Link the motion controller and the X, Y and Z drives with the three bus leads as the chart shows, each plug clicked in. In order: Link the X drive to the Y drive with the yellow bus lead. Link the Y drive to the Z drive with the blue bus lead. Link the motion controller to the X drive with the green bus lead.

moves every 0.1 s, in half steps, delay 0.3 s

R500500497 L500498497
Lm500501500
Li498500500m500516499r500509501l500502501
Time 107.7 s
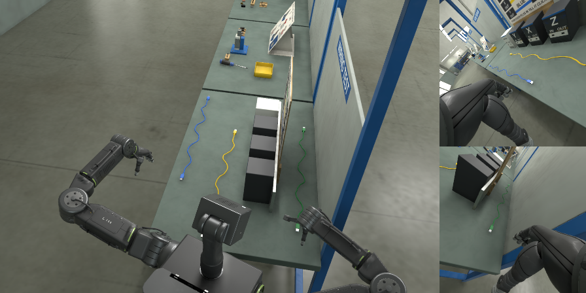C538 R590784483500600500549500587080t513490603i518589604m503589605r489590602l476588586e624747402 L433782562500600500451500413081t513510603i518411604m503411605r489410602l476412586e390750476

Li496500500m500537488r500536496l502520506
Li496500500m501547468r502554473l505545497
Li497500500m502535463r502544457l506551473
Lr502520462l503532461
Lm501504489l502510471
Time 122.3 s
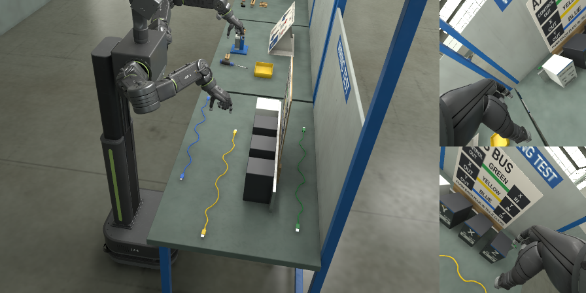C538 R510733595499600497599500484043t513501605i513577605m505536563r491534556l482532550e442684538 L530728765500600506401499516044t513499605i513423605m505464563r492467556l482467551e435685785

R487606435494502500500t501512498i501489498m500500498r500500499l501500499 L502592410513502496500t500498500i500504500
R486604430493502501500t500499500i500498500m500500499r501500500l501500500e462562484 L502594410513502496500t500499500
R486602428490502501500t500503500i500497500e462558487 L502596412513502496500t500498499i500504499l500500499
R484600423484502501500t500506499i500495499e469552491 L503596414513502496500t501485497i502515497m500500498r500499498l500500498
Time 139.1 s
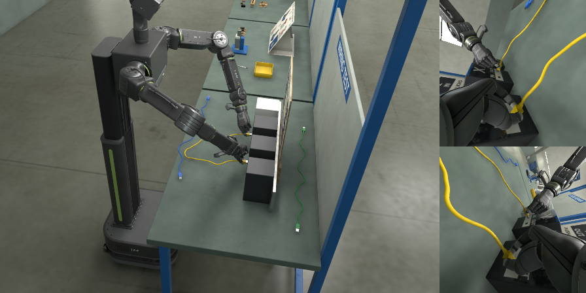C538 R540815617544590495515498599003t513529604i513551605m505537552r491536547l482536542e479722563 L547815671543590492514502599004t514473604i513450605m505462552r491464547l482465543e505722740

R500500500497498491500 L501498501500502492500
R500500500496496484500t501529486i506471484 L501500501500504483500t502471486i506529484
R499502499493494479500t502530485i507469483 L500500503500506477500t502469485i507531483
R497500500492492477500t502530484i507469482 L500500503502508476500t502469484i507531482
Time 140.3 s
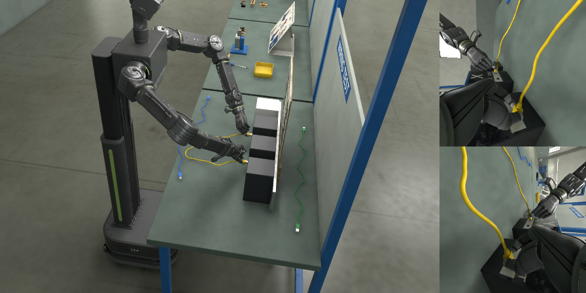C538 R540816616564577491507506600003t513529604i513551605m505537552r491536547l482536542e472730558 L549816671563577489522496597003t515472604i513450605m505462552r491464547l482465543e498732747

R523498495490490501500t498530485 L527498499t498470485i507532482
R524498496 L528500498
R521500496 L525500500t495472486
R517502497501502499500t495529485 L521502499t497472485
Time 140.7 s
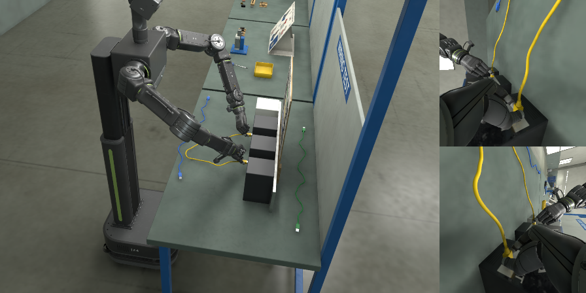C538 R541816616567574492496515599002t517529604i513551605m505537552r491536547l482536542e476727561 L550815671566574488532486594002t518471604i513450605m505462552r491464547l482465543e502727743

R508502500510512499500 L513502499492488500500
R503502500520524498500 L506504500480476502500
R496502501527530496500 L500504500473468504500
R493500501528532495500 L496502501470468504500
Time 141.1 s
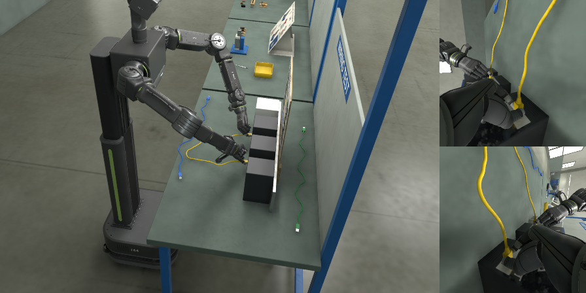C538 R542815616566574492494516598002t517529604i513551605m505537552r491536547l482536542e478726562 L551815671566575488534485593001t521469603i513449606m505462552r491464547l482465543e503726741

R494500500520522495500 L497502503479476501500
R496498499511512497500
L501500501t501471485i507532482
hold
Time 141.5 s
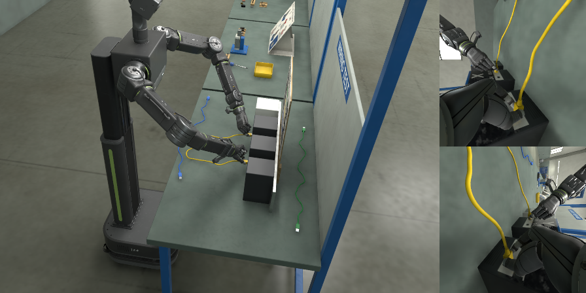C538 R542816617566575491509503599003t513529604i513550605m505537552r491536547l481536542e471734558 L551815671566575489520497598002t519471603i513450606m505462552r491464547l482465543e497735747

hold
L497498500500500500500
Lt503471485i507532482
hold
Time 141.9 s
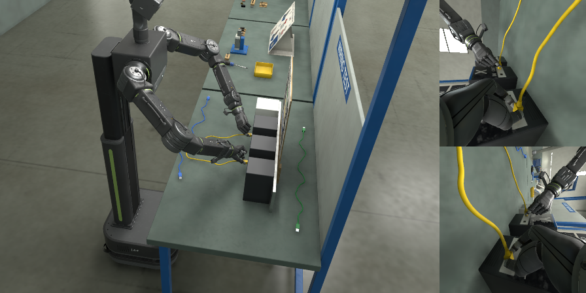C538 R542816616566574491515498599002t511529604i513551605m505537552r491536547l481536542e467737556 L550815671566574489514502599003t517471603i513449606m505462552r491464547l482465543e494739750

hold
Lt502481492i504521491
Lt500497499i500504499
Rt502530486i506469482 Lt500501500i500499500
Lt500501500i500499500
L500500500t500501500i500499500
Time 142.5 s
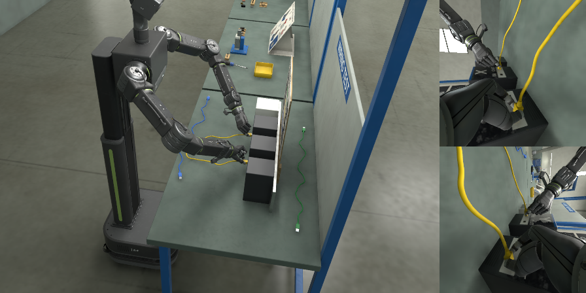C538 R542816616566574491515498599002t511529604i513551605m505537552r491536547l481536542e467737556 L550815671566574489515502599003t518471603i513449606m505462552r491464547l482465543e494738750

Lt500502500i500498500
Lt499506500i500495499m500501502r500501502l500500501
L497498500t497506500m500501503r500502503l500501502
Lt497503501i500498500m500501507r501503504l500502505
Rt503530485 Lt497501501m500500507r500501505
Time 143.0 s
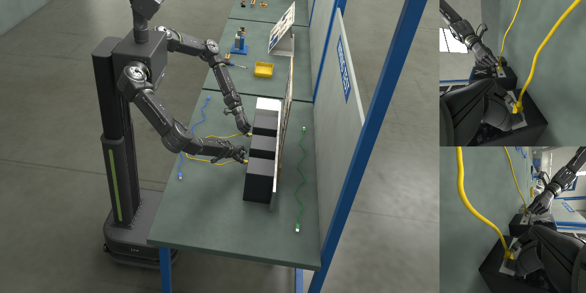C538 R542816616566574491515498599003t511529604i514551605m505537552r491536547l481536542e467737556 L550815671566574489514502599007t517474604i513446606m505462552r491464547l482465543e494739750

Li500501500m500500503
L494500503m500500502r500499503
L491502503503502500500m500500502r500500502l501500501
L487502504504502499500t499500500l501500501
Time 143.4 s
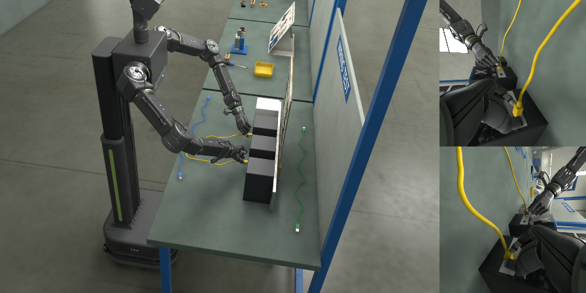C538 R542816616566574491515498599003t511529604i514551605m505537552r491536547l481536542e467737556 L550815671566574489514502599013t514479604i513442606m505464559r492467552l482467547e494739750

L489502503504502499500r500500501l501500501
Ll500500501
Lm500500501l500500501
L496498501
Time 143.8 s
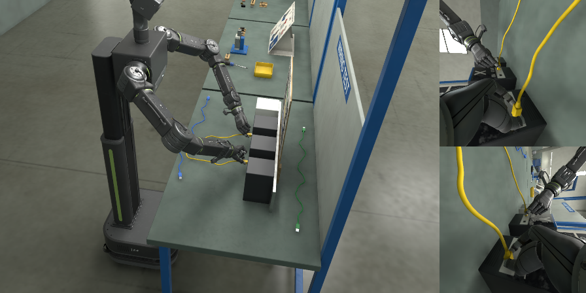C538 R542816616566574491515498599003t512529604i514551605m505537552r491536547l481536542e467737556 L549816671566574489515501599013t513479605i513443605m506464561r492466555l482467549e493739750

hold
hold
Rt504530484 Lt500495500i500505500
Lt500494500
Li500506500
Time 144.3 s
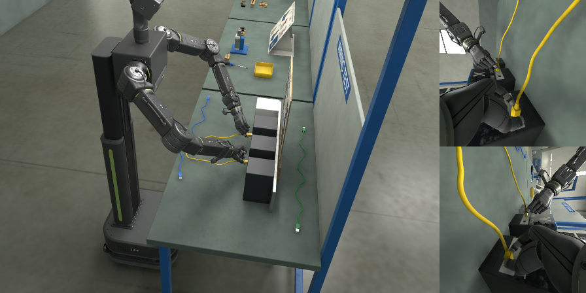C538 R542816616566574491515498599003t512529604i514551605m505537552r491536547l481536542e467737556 L548816672566574490516500599013t513479605i513443605m506464562r492466555l482467550e493738751

Lt500495500i500500499
Lt500495500
Lt500497499i501505499
Lt501487495i503518495m500500498r500500499l500500499
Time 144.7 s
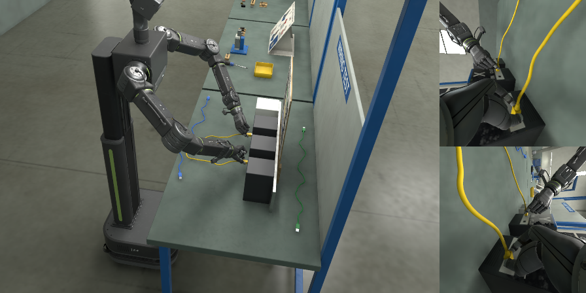C538 R542816616566574491515498599002t512529604i514551605m505537552r491536547l481536542e467737556 L548816672566574490516500599006t513473605i513447606m506464562r492466555l482467550e493738751

Lt503476489i505529488m500500497r500500497l501500498
Lt504470484i506532483
Lm500500497l501499498
Li506530484m500500497r500500498l501500498
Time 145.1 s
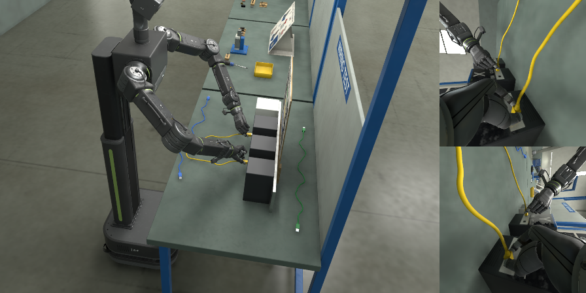C538 R542816616566574491515498599002t512529604i514551605m505537552r491536547l481536542e467737556 L549816672566574490516500599003t513472604i513448605m506464561r492466555l482467549e493738751

Lr500500498l500500498
Lm500500497r500500498l500500498
hold
Rt505530485 Lm500500497r500500498l500499498
hold
L497498500503502500500t505468483i507533481m500499498r500499498
L499498499506506500500t505468482i507534480l500499499
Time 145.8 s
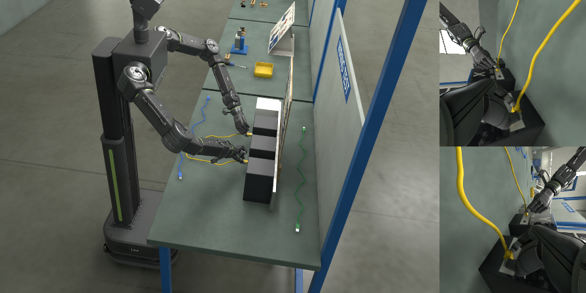C538 R542816616566574491515498599002t512529604i514551605m505537552r491536547l481536542e467737556 L549816672566574490516500599002t513471604i513449605m506464555r492466550l482467545e493738751

L500498500510510499500t505467482r500499499
L500498500511512497500r500499499
L503498500514516497500
L506498500517520497500
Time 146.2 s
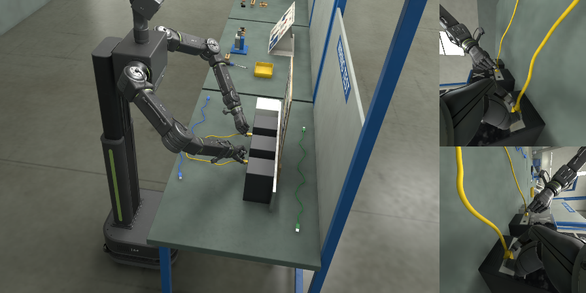C538 R542816616566574491515498599003t513529604i514551605m505537552r491536547l481536542e467737556 L549816672566574490518498598003t513471604i513449605m506463553r492465548l482466543e494737750

L511498500520522498500
L514498500520520498500
L517498500514514497500
L520498500t499468482r499499499
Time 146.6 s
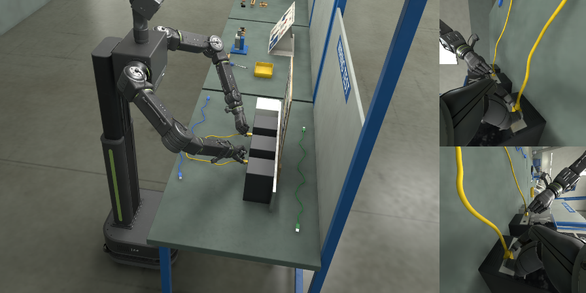C538 R542816616566574491515498599003t513529604i514551605m505537552r491536547l481536542e467737556 L549816672566574489528490596003t516471604i513449605m506463553r492465548l482465543e499731747

L520500500504502499500
L517500500
L511500500497496500500
L504500499487484501500t497469483
